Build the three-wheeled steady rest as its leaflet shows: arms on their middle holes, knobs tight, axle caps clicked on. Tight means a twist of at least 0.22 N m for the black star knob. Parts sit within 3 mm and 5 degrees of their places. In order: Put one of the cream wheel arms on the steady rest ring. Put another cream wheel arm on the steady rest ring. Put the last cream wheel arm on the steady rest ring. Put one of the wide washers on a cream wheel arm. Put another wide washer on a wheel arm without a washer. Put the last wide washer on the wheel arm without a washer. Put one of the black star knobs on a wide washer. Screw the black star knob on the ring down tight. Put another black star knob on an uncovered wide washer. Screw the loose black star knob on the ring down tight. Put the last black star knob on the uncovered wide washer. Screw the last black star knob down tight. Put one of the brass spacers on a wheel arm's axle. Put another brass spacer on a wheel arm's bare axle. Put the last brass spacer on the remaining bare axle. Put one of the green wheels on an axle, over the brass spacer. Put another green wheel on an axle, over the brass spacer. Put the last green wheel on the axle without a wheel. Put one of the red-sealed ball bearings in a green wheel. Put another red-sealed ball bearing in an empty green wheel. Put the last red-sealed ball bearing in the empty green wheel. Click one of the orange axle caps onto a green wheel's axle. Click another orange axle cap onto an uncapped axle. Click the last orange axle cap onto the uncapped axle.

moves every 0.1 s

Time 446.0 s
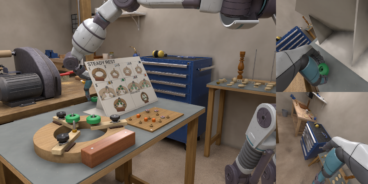C514 R633452628500600500496500600119t521486652i530630654m506630655e736448606 L435586556500600500416500446046t522476653i534411654m509409654e485454526

L500477500
L498471498e503478503
L493465493e504476502
L487462488e502478497
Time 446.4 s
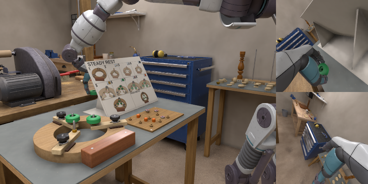C514 R633452628500600500496500600119t521486652i530630654m506630655e736448606 L433574555500600500416500446046t522476653i534411654m509409654e487444526

L480465479e499487492
L473468471
L468476463
L467484457
